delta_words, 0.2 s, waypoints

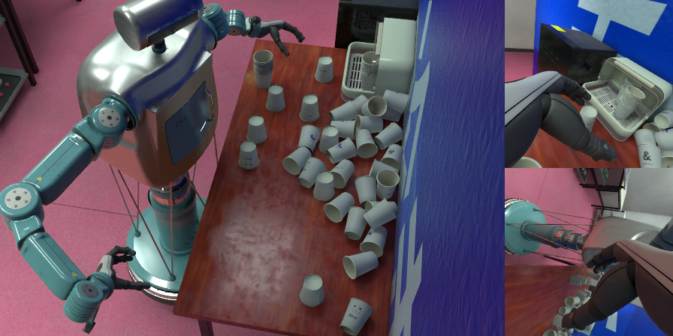R -322 1342 751, 68 64 36, -51 7 86, 84, tips 15 -3 125, 21 96 126, 4 97 126. L 104 1416 1671, 71 52 -48, -54 -6 -84, 84, tips 15 3 125, 21 -96 126, 4 -96 125. Base. Camera 1614, -2 78 62, 100 3 0

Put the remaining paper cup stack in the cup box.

R right 0 close 1t500500500i500500500m500500500 L left 28 up 4 away 10 tipaway 1 cw 2 tipleft 1 open 1t500500500i500500500m500500500 B500500500
